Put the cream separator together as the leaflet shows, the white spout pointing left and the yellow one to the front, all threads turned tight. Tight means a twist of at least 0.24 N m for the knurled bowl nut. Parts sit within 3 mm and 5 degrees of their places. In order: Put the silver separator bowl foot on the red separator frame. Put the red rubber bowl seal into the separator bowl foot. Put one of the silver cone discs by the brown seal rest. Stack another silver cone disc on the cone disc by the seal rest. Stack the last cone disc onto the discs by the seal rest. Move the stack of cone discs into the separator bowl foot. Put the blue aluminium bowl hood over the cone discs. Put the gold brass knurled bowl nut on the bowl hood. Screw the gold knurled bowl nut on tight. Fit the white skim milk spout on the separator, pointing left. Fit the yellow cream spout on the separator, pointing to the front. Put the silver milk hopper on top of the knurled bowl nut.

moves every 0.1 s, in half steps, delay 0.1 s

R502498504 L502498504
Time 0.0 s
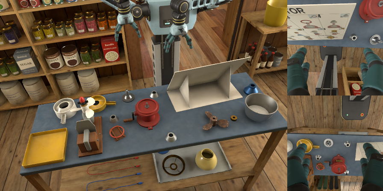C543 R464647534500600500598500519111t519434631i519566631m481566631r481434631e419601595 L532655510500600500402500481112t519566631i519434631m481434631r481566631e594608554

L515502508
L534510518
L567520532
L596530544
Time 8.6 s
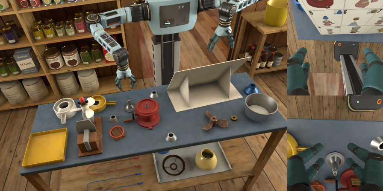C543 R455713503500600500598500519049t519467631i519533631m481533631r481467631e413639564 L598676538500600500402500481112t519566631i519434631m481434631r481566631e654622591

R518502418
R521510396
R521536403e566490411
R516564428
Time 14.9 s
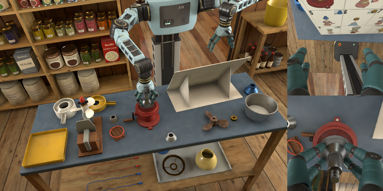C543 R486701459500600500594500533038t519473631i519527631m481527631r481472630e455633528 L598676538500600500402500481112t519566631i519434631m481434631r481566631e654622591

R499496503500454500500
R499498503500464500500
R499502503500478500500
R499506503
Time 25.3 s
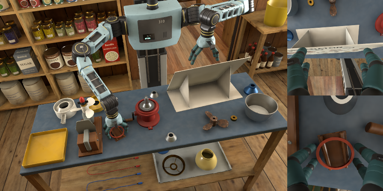C543 R444734435500600499593500537076t518454631i519546631m481547631r481453631e407645494 L563664491500600500401500486112t519566631i519434631m481434631r481566631e620619542

Rt500502500
Rt500502500i500498500m500498500r500502500
Rt500502500i500498500m500498500r500502500
Rt500502500
Rt500502500i500498500m500498500r500502500
Rm500498500r500502500
R501486502e502488499
R502462504t500501500i500498500m500498500r500502500
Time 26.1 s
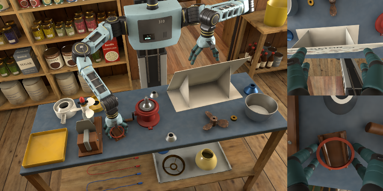C543 R444734435500600500593500537070t518457631i519544631m481544631r481456631e407645494 L563664491500600500401500486112t519566631i519434631m481434631r481566631e620619542

R512430510500498500500r500502500
R532400522500496500500
R554380533500494500500
R570370542500492500500m500499500
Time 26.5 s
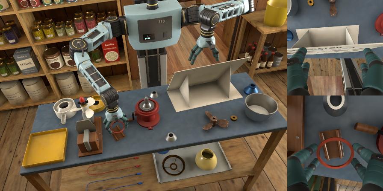C543 R448719437500600499592500539069t518458631i519543631m481543631r481458631e404638495 L563664491500600500401500486112t519566631i519434631m481434631r481566631e620618542

R580366548503490501500
R584366551503488501500e515442499
R590372554503488501500
R597384559503488501500
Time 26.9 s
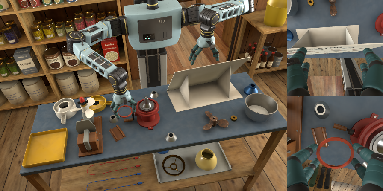C543 R460700444500600499590500543069t518458631i519543631m481543631r481458631e404631496 L563664491500600500401500486112t519566631i519434631m481434631r481566631e620619542

R604416563503486501500
R608462567502486499500
R600498560502486499500m500499500
R580516548502490499500
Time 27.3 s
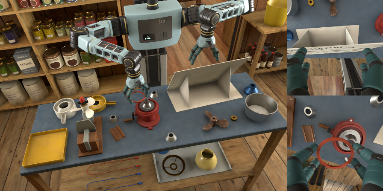C543 R478687454500600499586501550069t518458631i519543631m481543631r481458631e411623493 L563664492500600500401500486112t519566631i519434631m481434631r481566631e620619542

R552518534
hold
R507504510
hold
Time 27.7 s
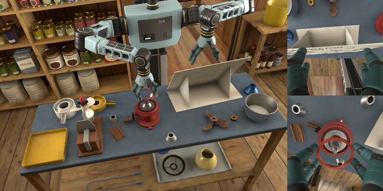C543 R486690459500600500585501553069t518458631i519543631m481543631r481458631e417623490 L564664491500600500401500486112t519566631i519434631m481434631r481566631e620619542

hold
hold
R498514501500498500500
R498530501
R498552501
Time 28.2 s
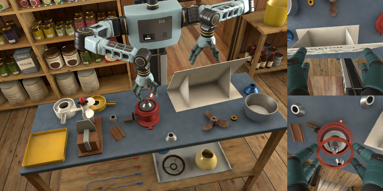C543 R486691459500600500584500554069t518458631i519543631m481543631r481458631e417624490 L564664492500600500401500486112t519566631i519434631m481434631r481566631e620619542

R498564501
R498568501e507524492
R499562503e510518493
R499550503r500501500e506518494
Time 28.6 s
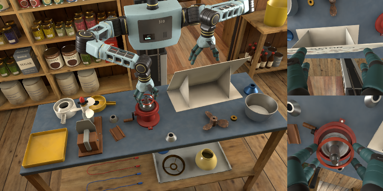C543 R486702459500600500584500554069t518458631i519543631m481543631r481458631e419628489 L563664491500600500401500486112t519566631i519434631m481434631r481566631e620619542

R499534503e503516496
R499520503e505508497
Re502502499
hold
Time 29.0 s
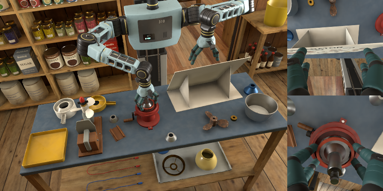C543 R486708459500600500584500554069t518458631i519543631m481543631r481458631e419630488 L563664491500600500401500486112t519566631i519434631m481434631r481566631e620619542

hold
hold
hold
R498500501
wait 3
Rt500498500i500502500m500502500r500498500
hold
Rt500498500
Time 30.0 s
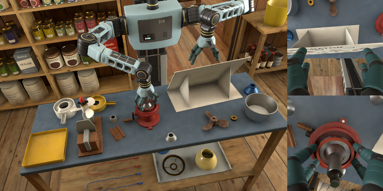C543 R486708459500600500584500554070t518457631i519543631m481543631r481457631e419630488 L563664491500600500401500486112t519566631i519434631m481434631r481566631e620619542

Rt500498500i500502500m500502500r500498500
Rt500498500i500502500m500502500r500498500
hold
Ri500502500m500502500r500498500
Rt500499500m500502500
hold
Rr500499500
Rr500499500
hold
Rr500499500
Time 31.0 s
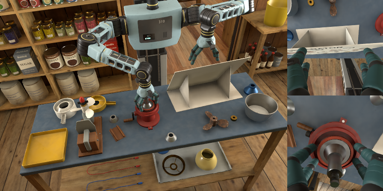C543 R486708459500600500584500554076t518454631i519547631m481547631r481454631e419630488 L563664491500600500401500486112t519566631i519434631m481434631r481566631e620619542

hold
R498486501t500513500i500489500m500489500r500512500
R499464503r500512500
R497430504t500512500i500489500m500489500r500512500
R497398504t500512500i500489500m500489500r500511500
R477386503500494500500t500512500i500488500m500488500r500512500
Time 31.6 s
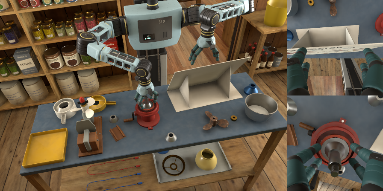C543 R486703459500600500584500554055t518466631i519537631m481538631r481463631e418628489 L563664491500600500401500486112t519566631i519434631m481434631r481566631e620619542

R441398504500484500500t500512500i500488500m500488500r500512500
R402440507500474500500t500512500i500487500m500487500r500512500
R375492508500466500500t500505500i500487500m500487500r500513500
R373546509501466502500t500505500i500494500m500494500r500506500
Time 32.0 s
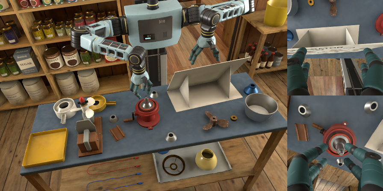C543 R479686459500600499580500560029t518479631i519525632m481525631r481476631e410623494 L564664492500600500401500486112t519566631i519434631m481434631r481566631e620619542

R387588508501470502500t500503500i500494500m500494500r500506500
R404616508501474502500t500502500i500498499m500498499r500502499e446546538
R413628508501476502500t500502500i500497499m500498499r500502499e460544531
R420626507501478502500i500497499m500497499r500503499
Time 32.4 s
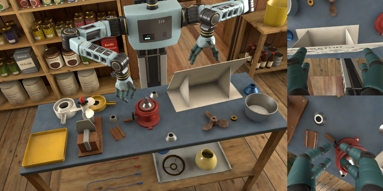C543 R459698460501600499568500574016t518484631i519517632m481517631r481484631e396630503 L563664492500600500401500486112t519566631i519434631m481434631r481566631e620619542

R425618508501480502500
R438600506498482501500i500500501m500501500r500499500
R451576506498488501500i500500501m500500501r500500501
R469550505498492501500
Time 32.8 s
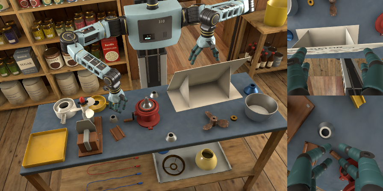C543 R445720461500600500557499582013t518485631i519515631m481515631r481485631e391638508 L563664491500600500401500486112t519566631i519434631m481434631r481566631e620619542

hold
Rm500499500
hold
Ri500500499
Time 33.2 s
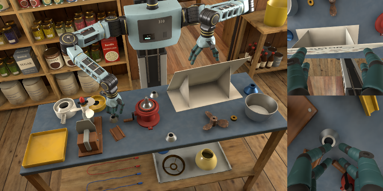C543 R442725461500600500555500583013t518485631i519515632m481515631r481485631e390639508 L563664491500600500401500486112t519566631i519434631m481434631r481566631e620619542

hold
R499502503
R501518502
R501536502
R501544502
R501538502
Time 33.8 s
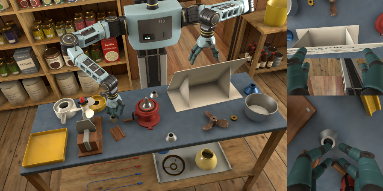C543 R442728462500600500555500583013t518485631i519515631m481515631r481485632e391640508 L563664492500600500401500486112t519566631i519434631m481434631r481566631e620619542

R499524503
hold
R499502503
hold
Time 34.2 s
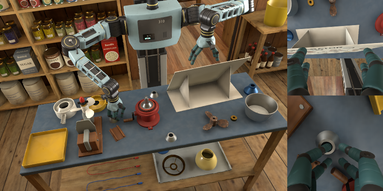C543 R442733462500600500555500583013t518485631i519515631m481515631r481485632e392641506 L563664491500600500401500486112t519566631i519434631m481434631r481566631e620619542

hold
Rt500505500i500496501m500494500r500506500
hold
Rt500505500i500496500r500506500
Rt500505500i500494500m500494500r500506500
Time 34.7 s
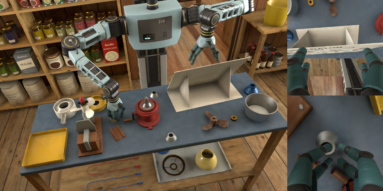C543 R442733462500600500555500583008t518488631i519513631m481512631r481489632e392641506 L563664491500600500401500486112t519566631i519434631m481434631r481566631e620619542

Rt500501500i500499500m500494500r500506500
Rt500502499i500496499m500497499r500503499
Rt500505497i500491496m500494496r500507496
Rt500508496i500487494m500490494r500511494
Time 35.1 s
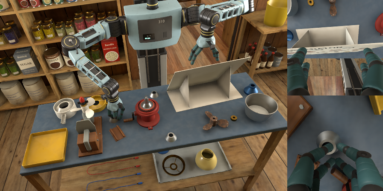C543 R442733462500600500555500583005t518490631i519511632m481507632r481493632e392641506 L563664491500600500401500486112t519566631i519434631m481434631r481566631e620619542

hold
Rt500507497m500490495r500510495
Ri500488495
hold
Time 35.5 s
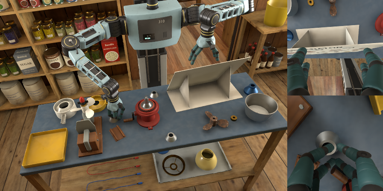C543 R442733462500600500555500583002t518492630i519510631m481506630r481495631e392641506 L563664491500600500401500486112t519566631i519434631m481434631r481566631e620619542

hold
R500476500
R502448499500502500500
R502408492501506497500e490468515
R504380486501510497500
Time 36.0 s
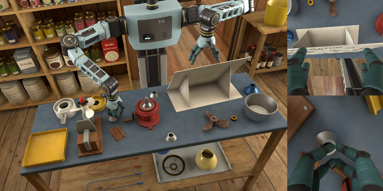C543 R442728461500600500556500583000t518492630i519508631m481506630r481495631e391641507 L563664491500600500401500486112t519566631i519434631m481434631r481566631e620619542

R505358479503514496500
R506348474503516496500
R508344464504522495500
R511358453506528494500
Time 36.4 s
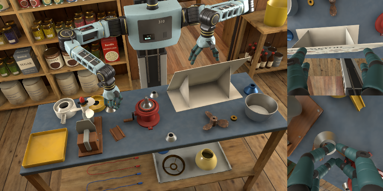C543 R443704457503600500562498578000t518492630i519508631m481506630r481495631e389634510 L563664492500600500401500486112t519566631i519434631m481434631r481566631e620619542

R516418432509542491500
R521492416510552488500e552488445
R520568414510552488500
R517612425509546491500
